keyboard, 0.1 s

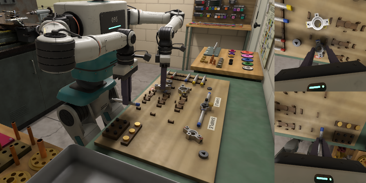R -44 405 728, 0 100 0, -39 0 -92, 13. L 133 429 943, 0 100 0, -9 0 -100, 50. Base. Camera 483, 0 45 90, 100 0 0

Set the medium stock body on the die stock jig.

R> x6 L> r9 s5 q3 x10
